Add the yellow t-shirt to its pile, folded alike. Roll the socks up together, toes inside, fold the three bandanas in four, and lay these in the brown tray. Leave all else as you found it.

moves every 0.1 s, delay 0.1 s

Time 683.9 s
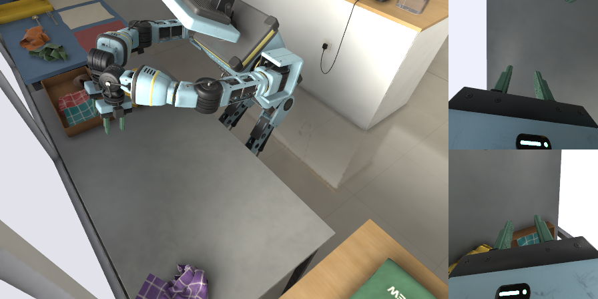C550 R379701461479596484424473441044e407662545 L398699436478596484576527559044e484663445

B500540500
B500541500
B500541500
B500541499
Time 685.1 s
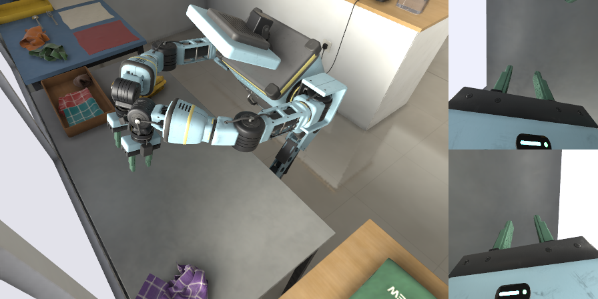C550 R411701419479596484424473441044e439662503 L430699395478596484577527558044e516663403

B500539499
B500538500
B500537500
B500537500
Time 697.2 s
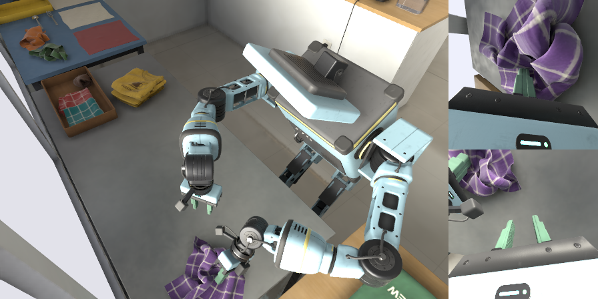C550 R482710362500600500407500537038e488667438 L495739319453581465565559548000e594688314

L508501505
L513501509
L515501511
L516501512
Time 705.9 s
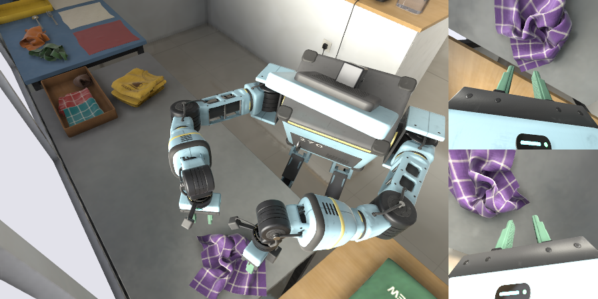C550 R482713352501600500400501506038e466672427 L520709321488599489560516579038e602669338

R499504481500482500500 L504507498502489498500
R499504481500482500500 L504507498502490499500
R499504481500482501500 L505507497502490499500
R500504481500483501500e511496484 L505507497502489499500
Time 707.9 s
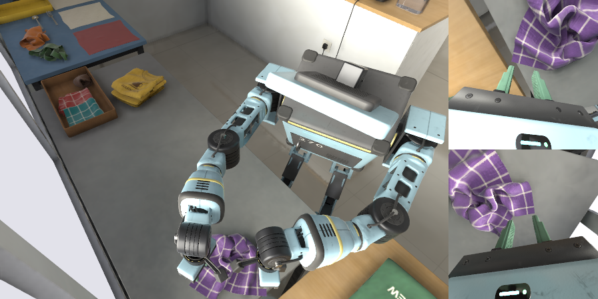C550 R481721319500600500450500414038e499672393 L528722317500600500501500600038e601677338

hold
hold
hold
R500502500 L500502500
R499505500 L500504500
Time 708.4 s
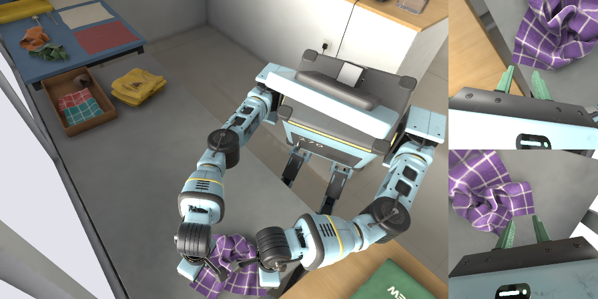C550 R481721319500600500449500414038e499672393 L528722316500600500501500600038e601676337

R499510500 L500508500
R499514501 L499512500
R499519501 L499517500
R498523501 L500520501
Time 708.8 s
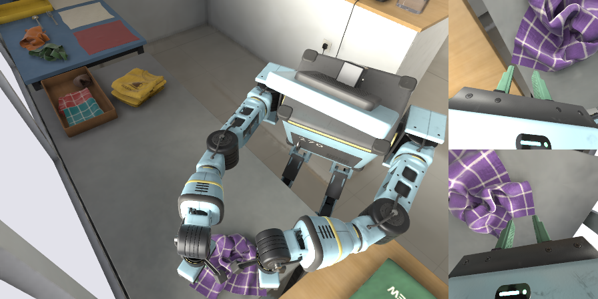C550 R481724319500600500449500414038e498674394 L528725316500600500500500600038e602678337

R498525501 L500522501
R498524501501500500500 L500521500
R498520501 L500518501
R499516501 L500514501
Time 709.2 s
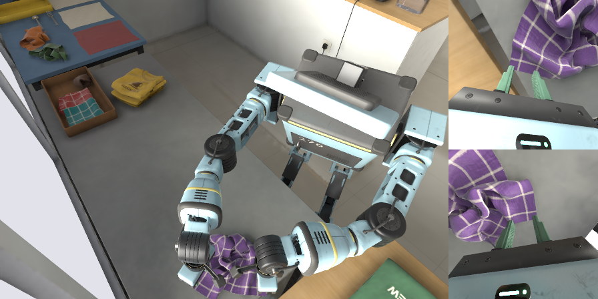C550 R480735320500600501449501414038e497680394 L528734317500600500500500600038e602683337

R500511501 L500510500
R500507500 L499506500
R500503500
R500501500
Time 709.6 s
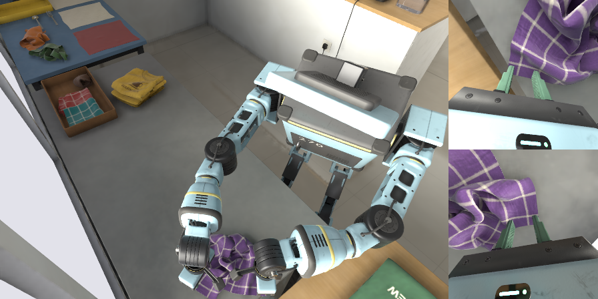C550 R480740320500600501449501414038e497683394 L527738317500600500501500600038e602685338

hold
hold
hold
R500501500 L500502500
R500503500 L500503500
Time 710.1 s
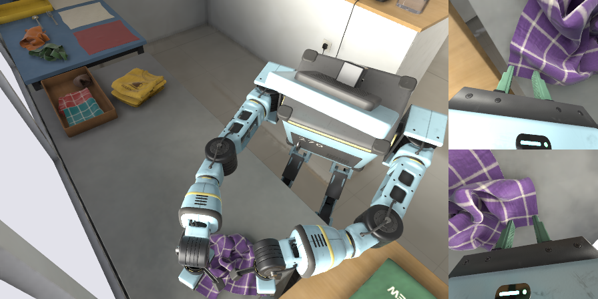C550 R480740320500600501449501414038e497683394 L527739317500600500501500600038e602686338

R500504500 L500504500
R500504500 L500504500
R500504500 L500504500
R500504500 L500504500
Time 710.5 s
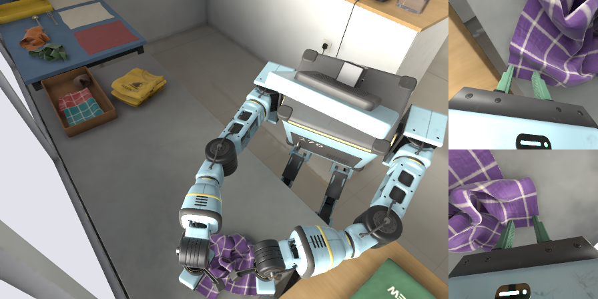C550 R480742320500600501449501414038e497684394 L527740317500600500501500600038e602686338

R500504500
R500505500 L501505500500500500500
hold
L500504500
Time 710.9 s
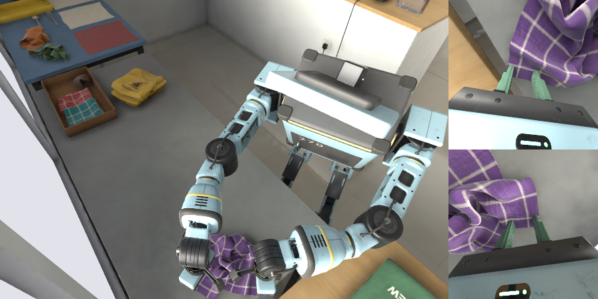C550 R480742320500600501449501414037e497684394 L527740317499600499501501600038e602686338

hold
hold
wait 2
R500505499501500500500
hold
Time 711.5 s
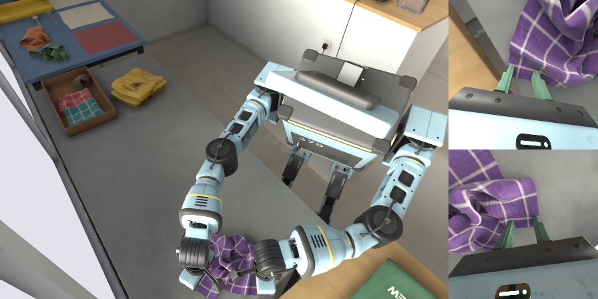C550 R480742320500600501449501414037e497684394 L527740317500600500500500600038e602687338

R500504500
hold
hold
R500505500
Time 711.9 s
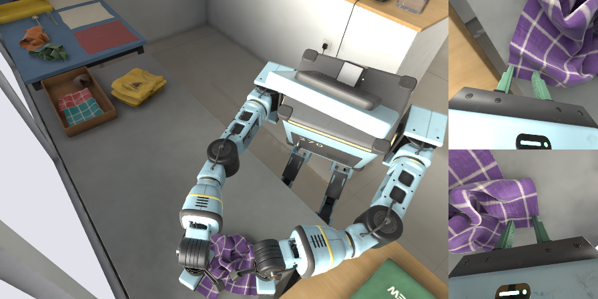C550 R480742320500600502449502414038e498684393 L527740317500600500501500600038e602687338

hold
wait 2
R500505500501500499500
R500504500501500499493 L500504500500500500493
hold
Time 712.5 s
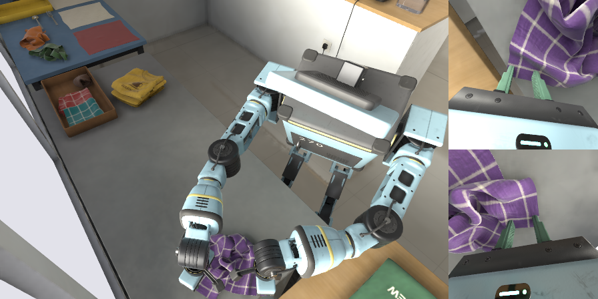C550 R480742320501600502449503414037e499684393 L527740317500600500500500600038e602687338

R499505500
hold
R500505500501500500493 L500504499500500499493
hold
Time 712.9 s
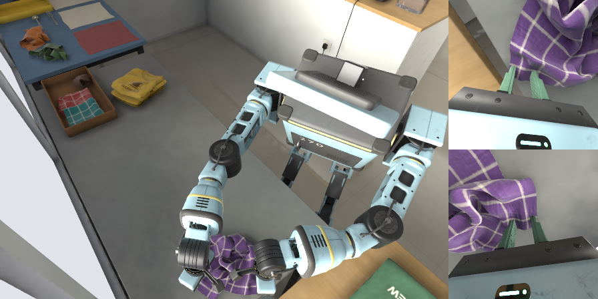C550 R480742320501600502449502414025e500684393 L527740317499600500500500600025e602687337

L500505500
hold
L500504499
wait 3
R499505500500500500493 L500504499500500500493
hold
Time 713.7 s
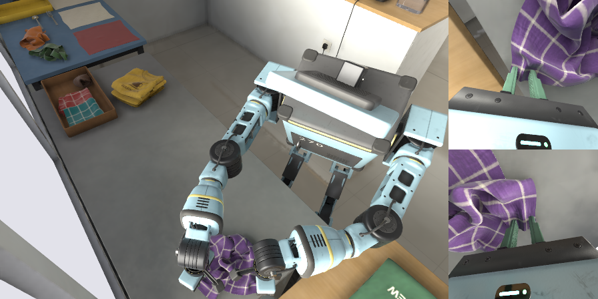C550 R480742320501600502449503414024e500684392 L527740317500600500501500600024e602687338

R499505500500500500497 L500505500500500500496
hold
L500504499
hold
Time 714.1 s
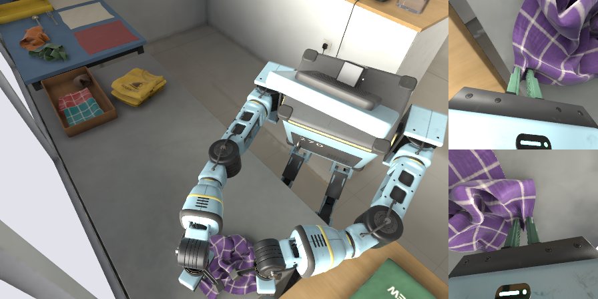C550 R480742320501600502450502414014e500684393 L527740317499600499500501600014e602687338

R500505500501500500495 L500504499500500500495
hold
R499505500500500501497 L500505500500500499497
hold
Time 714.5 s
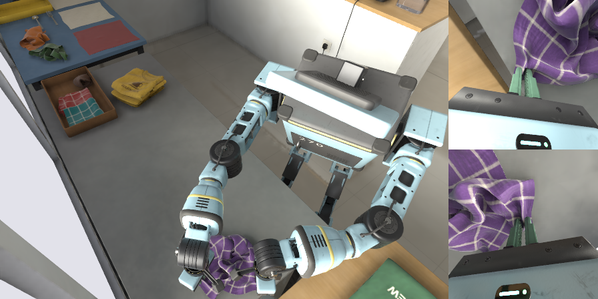C550 R480742320502600503450503414003e500684392 L527740317499600499500501600003e602687337

R499505500500500500497 L500504500500500500497
hold
hold
R499506500501500500504 L500504500501500499504
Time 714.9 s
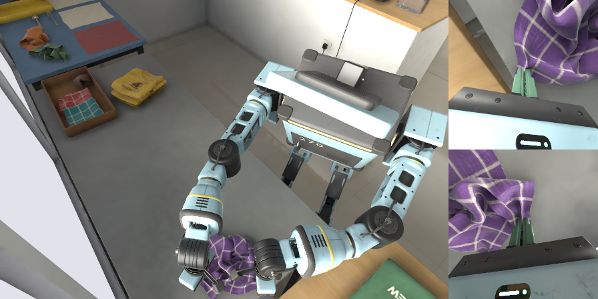C550 R480742320501600502450502414002e499684393 L527740317499600499500501600002e602687337

hold
R499505500
L500505500
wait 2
R499502501500500501500 L500502500
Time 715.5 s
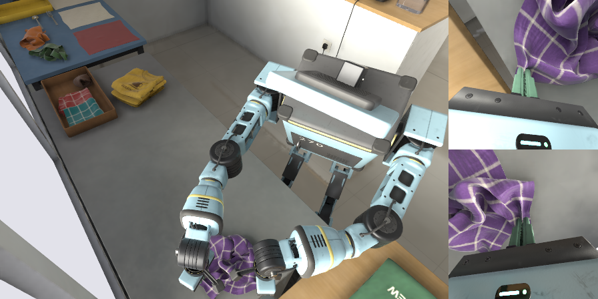C550 R480742320502600503450503414002e501684392 L527740317500600500500500600002e602687338

R500499502499499501500 L500498500
R500492503499498501500 L501491500
R501483504498497501500 L501483501
R502475505497496501500 L502476501
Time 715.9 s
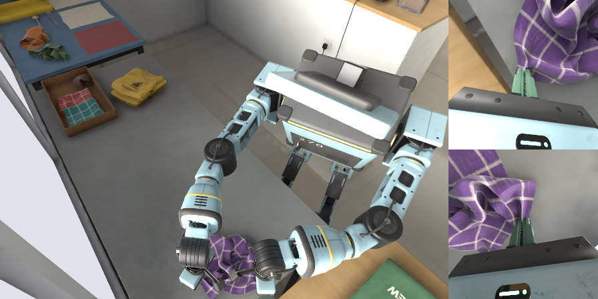C550 R480741321500600502451502413002e496684395 L527739317500600500500500600002e602686337

R502471506497495501500 L502472502
R502469505497494501500 L502469503
R503469504496493502500 L503469503
R503469503495492502500 L505469503500499501500
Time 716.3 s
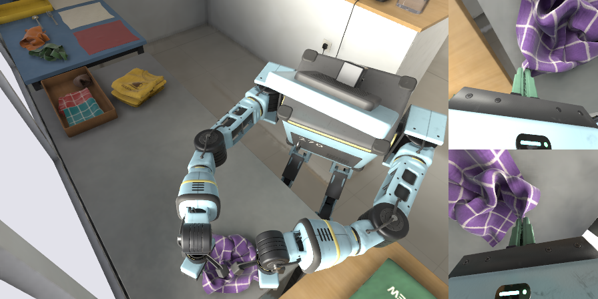C550 R481729322499600497458497410002e488679401 L528727318500600500500500600002e603680336

R503470503495491502500 L506470504500497503500
R502469502495490502500 L508469506499497504500e515485490
R502469501495489503500e493485507 L510469507499497503500
R503469501495489503500e494483507 L511469507499497503500
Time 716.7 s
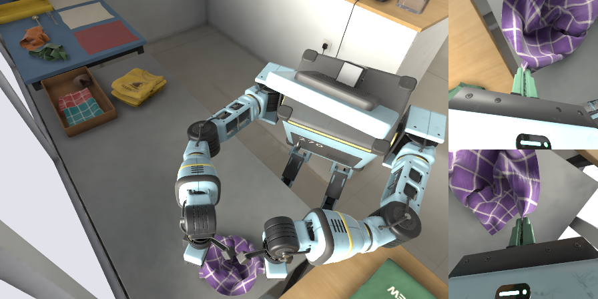C550 R482715323496599489470488405002e482674405 L531714320496600499497501600002e607674334

R503470501495490502500 L512470507500497504500
R503471501495490502500 L514471508500497503500
R503472501495490502500 L515471508499497503500e518485493
R503474502495490502500 L515473508499497503500e521481494
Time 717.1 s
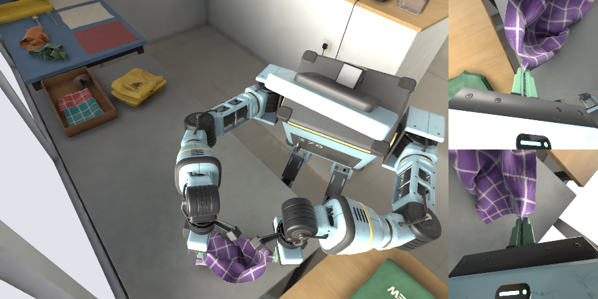C550 R483702324495598480486479403002e480668409 L536700323491600497493502600002e614669330

R504475502495490502500 L515474507500497503500e521481495
R506476500495491502500 L516476507500496503500e519485496
R508480500496492502500 L517479506500495503500e520486496
R511478498496493502500 L518478505500495503500e523482497
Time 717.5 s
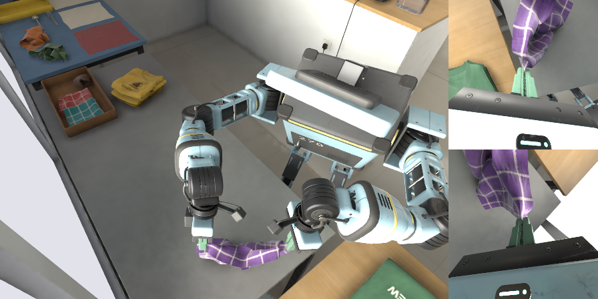C550 R485691324496596471501472404002e478663412 L543689327486599495488503599002e623662328

R515475495495493503500 L520475505500496503500e523480498
R519481493496494502500 L523480504500496502500
R521481491496494502500 L524480502500496503500
R523481489496493502500 L525481502501496503500
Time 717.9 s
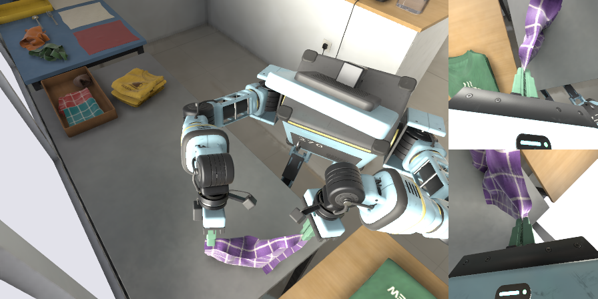C550 R491681323496594465512466407002e480659411 L552679329482598494481503598002e633655327

R526481487496493502500 L526481501501495503500e529485500
R529482486496493502500 L528481501500495502500e531483502
R531483485495493502500 L530482501500496502500e530490501
R531484484495494502500 L530484501500496503500
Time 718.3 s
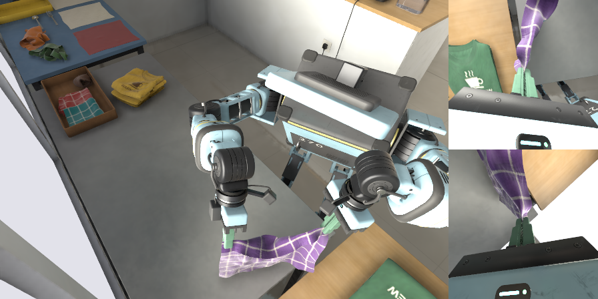C550 R502673317497591459522461411002e486655407 L563671330479597493474502596002e645650327

R531485484496494502500 L529485499500496503500
R528489486497495502500 L526488499500496502500
R522492489497496502500 L521491500501497501500
R515495492498497501500 L514495500501498501500
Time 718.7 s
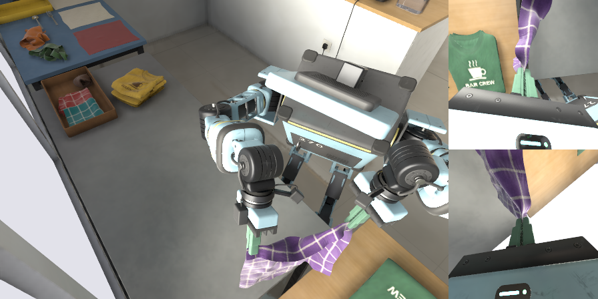C550 R516667311498589454531456416002e494652401 L576665330475596491468501595002e657649327

R509497495499498500500 L508497500
R504498498499499500500
L501499500
hold
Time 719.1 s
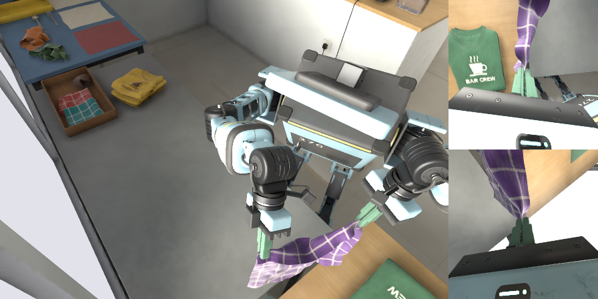C550 R520665309499587451534455418002e497651400 L580663330474596491466500594002e661649328

hold
hold
hold
B500498497
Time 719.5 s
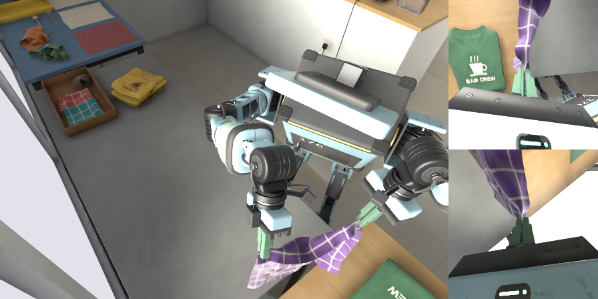C550 R520665309499587451534454418002e497651400 L580663330474596491466500594002e661649328

B499493492
B497488486
B496483479
B496478473
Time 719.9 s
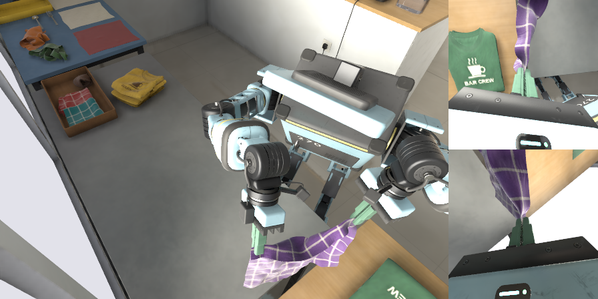C550 R515665312498587451532455417002e494651404 L576663332474596492469499595002e656649328

B495473468
B494470464
B493467460
B492465458
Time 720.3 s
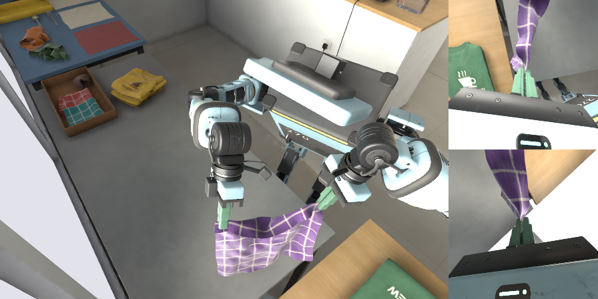C550 R494665328493587452524455414002e481651422 L556663343473596494478499597002e635649331

B492464457
B492464456
B492465456
B492466458
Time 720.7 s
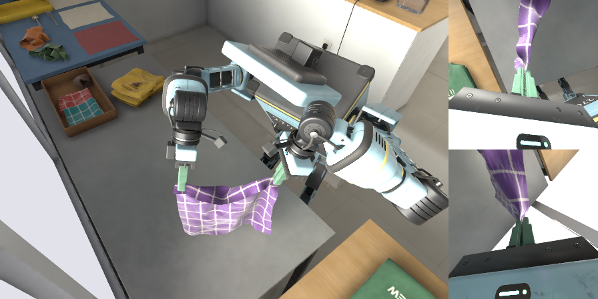C550 R467665355487587453513454412002e467651449 L530663361473596498490500600002e608649339

B493468462
B494471466
B495475470
B496480474
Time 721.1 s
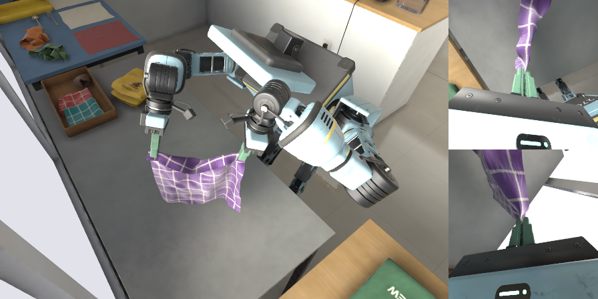C550 R446665382482587455503454411002e457651475 L509663381473596501502500600002e584649349

B497485480
B498490487
B499495494
hold
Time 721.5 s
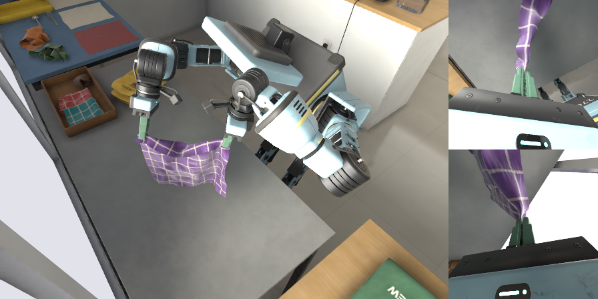C550 R436665397479587456497454411002e453651489 L499663391473596502508500600002e572649355

hold
hold
hold
hold
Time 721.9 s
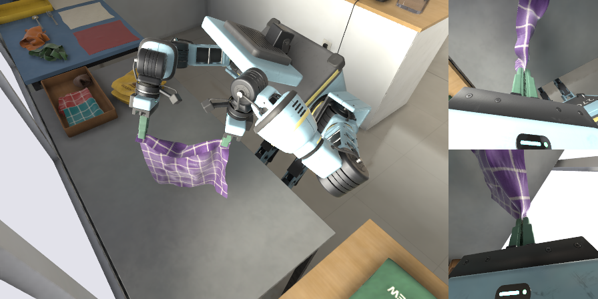C550 R436665397479587456497455411002e453651489 L499663391473596503509500600002e571649356

hold
hold
hold
hold
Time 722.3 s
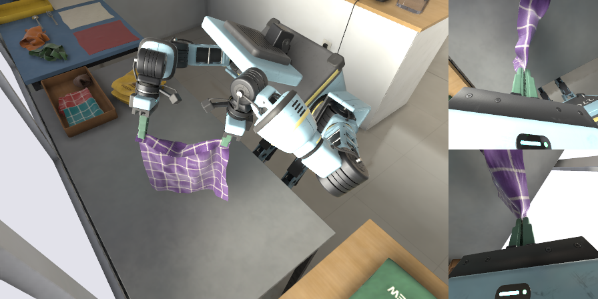C550 R436665397479587456497455411002e453651489 L499663391473596503509500600002e571649356

hold
hold
hold
hold
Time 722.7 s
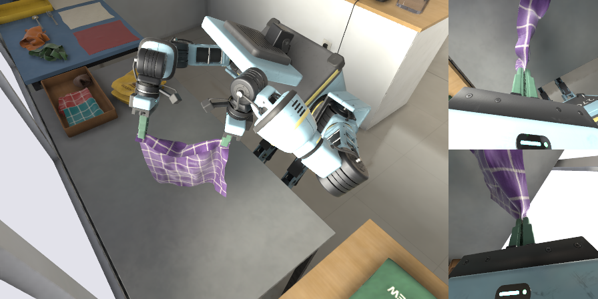C550 R436665397479587456497455411002e453651489 L499663391473596503509500600002e571649356

hold
hold
hold
hold
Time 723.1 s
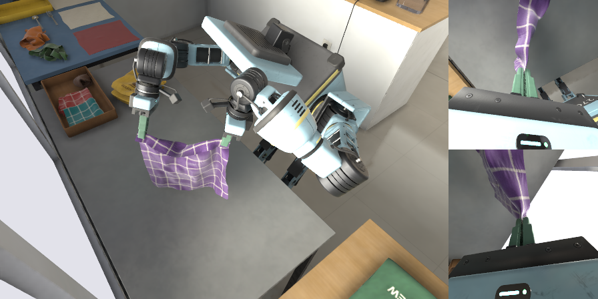C550 R436665397479587456497455411002e453651489 L499663391473596503509500600002e571649356

hold
hold
hold
hold
